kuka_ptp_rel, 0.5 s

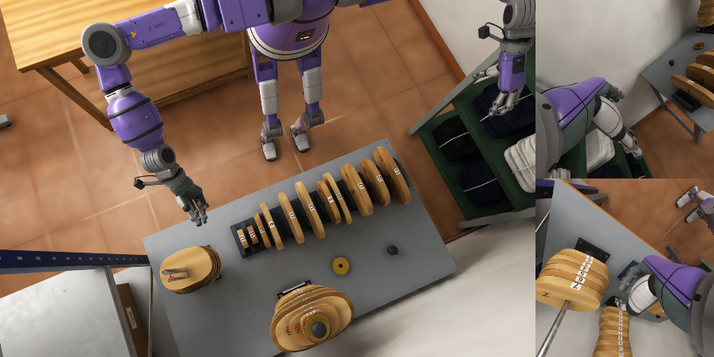R joints 70 93 -85 102 -61 14 -23, 469 -447 199, 97 18 -17, -20 21 -96, 15, tips 15 33 123, 23 63 124, 6 64 124, -10 40 65. L joints 91 109 -74 125 82 -50 21, 366 428 323, 0 0 -100, -100 0 0, 96, tips 15 12 123, 21 -106 124, 4 -106 125, -13 -107 122. Torso joints 477. Base. Camera 630 -283 1187, -23 6 -97, 28 96 0

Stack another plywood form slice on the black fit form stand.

R: PTP_REL {A1 0.34, A2 -5.28, A3 6.80, A4 11.20, A5 -38.35, A6 14.64, A7 60.35}
R: GRIP(24.9)
R: SET_thumb({thumb_x -0.5, thumb_y -14.4, thumb_z 4.1})
R: SET_index({index_x 0.9, index_y 7.8, index_z 2.7})
R: SET_middle({middle_x 0.5, middle_y 7.1, middle_z 2.7})
R: SET_ring({ring_x 0.0, ring_y 0.4, ring_z 3.2})
